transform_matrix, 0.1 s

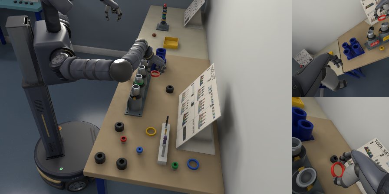R 565 -174 158, 0 0 -100, 100 2 0, 46, tips 15 15 124, 24 75 125, 6 76 125, -10 43 56, -22 42 51. L 420 300 303, 0 0 -100, -96 26 0, 46, tips 15 -16 124, 24 -77 125, 6 -78 125, -10 -40 66, -21 -39 59. Base. Camera 108 -1230 937, 28 71 -65, 95 -31 6
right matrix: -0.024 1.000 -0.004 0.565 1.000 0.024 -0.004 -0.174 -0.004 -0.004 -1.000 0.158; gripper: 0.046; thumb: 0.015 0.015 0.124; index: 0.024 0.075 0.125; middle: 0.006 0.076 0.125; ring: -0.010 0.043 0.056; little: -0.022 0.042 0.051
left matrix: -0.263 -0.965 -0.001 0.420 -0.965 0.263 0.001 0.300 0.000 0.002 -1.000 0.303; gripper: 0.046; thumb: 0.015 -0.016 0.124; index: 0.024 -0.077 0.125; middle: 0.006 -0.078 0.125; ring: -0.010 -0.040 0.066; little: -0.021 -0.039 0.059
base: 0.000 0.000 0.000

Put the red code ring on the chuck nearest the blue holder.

right matrix: -0.103 0.995 -0.003 0.560 0.995 0.103 -0.004 -0.126 -0.004 -0.003 -1.000 0.181; gripper: 0.031; thumb: 0.016 0.038 0.120; index: 0.023 0.063 0.123; middle: 0.006 0.063 0.122; ring: -0.010 0.042 0.056
left matrix: -0.263 -0.965 -0.001 0.420 -0.965 0.263 0.000 0.300 0.000 0.001 -1.000 0.303; gripper: 0.047
